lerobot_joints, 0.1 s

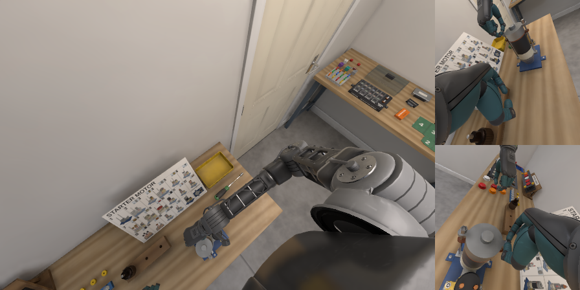R joints 16 31 -79 108 17 -43 14, 232 50 198, -7 3 -100, 40 92 1, 0, tips 17 36 106, 19 57 109, 6 44 63, -10 43 56. L joints -40 51 -7 107 -99 40 100, 220 311 172, 0 1 -100, -34 94 0, 6, tips 18 -32 106, 18 -62 108, 6 -44 74, -10 -40 65. Torso joints 744. Base. Camera 200 -46 1026, 28 -32 -90, -75 -66 0
{"right_j1.pos": 16.0, "right_j2.pos": 30.9, "right_j3.pos": -79.4, "right_j4.pos": 107.7, "right_j5.pos": 17.5, "right_j6.pos": -43.3, "right_j7.pos": 13.6, "right_grip.pos": 0, "right_thumb_x.pos": 17.3, "right_thumb_y.pos": 36.4, "right_thumb_z.pos": 106.4, "right_index_x.pos": 18.5, "right_index_y.pos": 56.6, "right_index_z.pos": 108.7, "right_middle_x.pos": 6.4, "right_middle_y.pos": 44.4, "right_middle_z.pos": 62.8, "right_ring_x.pos": -10.0, "right_ring_y.pos": 42.5, "right_ring_z.pos": 55.8, "left_j1.pos": -40.5, "left_j2.pos": 50.7, "left_j3.pos": -7.0, "left_j4.pos": 107.2, "left_j5.pos": -98.7, "left_j6.pos": 39.9, "left_j7.pos": 100.3, "left_grip.pos": 6, "left_thumb_x.pos": 18.0, "left_thumb_y.pos": -31.8, "left_thumb_z.pos": 106.4, "left_index_x.pos": 17.8, "left_index_y.pos": -62.3, "left_index_z.pos": 107.9, "left_middle_x.pos": 6.4, "left_middle_y.pos": -43.6, "left_middle_z.pos": 73.8, "left_ring_x.pos": -9.9, "left_ring_y.pos": -39.9, "left_ring_z.pos": 65.5, "t1.pos": 743.6, "forward.pos": 0.0, "left.pos": 0.0, "turn_left.pos": 0.0}

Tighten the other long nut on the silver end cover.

{"right_j1.pos": 10.4, "right_j2.pos": 30.1, "right_j3.pos": -75.5, "right_j4.pos": 108.8, "right_j5.pos": 8.6, "right_j6.pos": -45.8, "right_j7.pos": 20.9, "right_grip.pos": 0, "right_thumb_x.pos": 21.4, "right_thumb_y.pos": 58.6, "right_thumb_z.pos": 90.4, "right_index_x.pos": 24.1, "right_index_y.pos": 33.9, "right_index_z.pos": 90.8, "right_middle_x.pos": 6.4, "right_middle_y.pos": 44.4, "right_middle_z.pos": 62.7, "right_ring_x.pos": -10.0, "right_ring_y.pos": 42.6, "right_ring_z.pos": 55.7, "left_j1.pos": -40.4, "left_j2.pos": 50.6, "left_j3.pos": -7.1, "left_j4.pos": 107.2, "left_j5.pos": -98.7, "left_j6.pos": 39.9, "left_j7.pos": 100.3, "left_grip.pos": 6, "left_thumb_x.pos": 17.9, "left_thumb_y.pos": -31.7, "left_thumb_z.pos": 106.3, "left_index_x.pos": 17.8, "left_index_y.pos": -62.2, "left_index_z.pos": 107.8, "left_middle_x.pos": 6.4, "left_middle_y.pos": -43.0, "left_middle_z.pos": 73.8, "left_ring_x.pos": -9.9, "left_ring_y.pos": -39.9, "left_ring_z.pos": 65.6, "t1.pos": 743.6, "forward.pos": 0.0, "left.pos": -0.2, "turn_left.pos": 0.0}
